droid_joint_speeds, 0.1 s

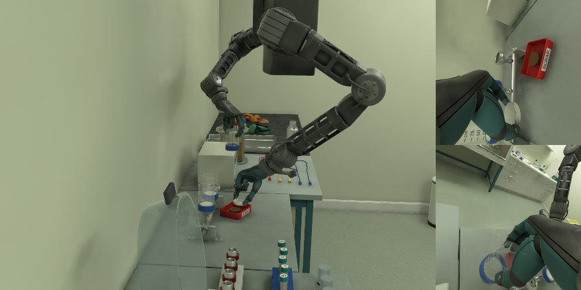R joints 65 64 -108 129 94 -60 -86, 203 -176 268, -1 -1 -100, -79 61 0, 47, tips 16 14 124, 23 76 125, 6 76 125, -10 43 55. L joints -64 7 -11 115 -52 -4 -3, 147 186 113, 43 36 -83, -64 76 0, 25, tips 15 -19 124, 15 -73 125, 6 -45 63, -10 -43 56. Torso joints 620. Base. Camera 61 1831 718, 10 -97 -24, -99 -10 1

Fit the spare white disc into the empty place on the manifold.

[-0.02, -0.01, -0.02, -0.03, -0.02, 0.02, -0.02, 0.67, 0.000, 0.000, 0.000, 0.000, 0.000, 0.000, 0.000, 0.000, 0.000, 0.000, 0.000, 0.000, 0.14, -0.05, -0.51, -0.02, -0.45, -0.30, 0.10, 0.90, 0.000, 0.000, 0.000, 0.000, 0.000, 0.000, 0.000, 0.000, 0.000, 0.000, 0.000, 0.000, 0.015, 0.000, 0.000, 0.00]
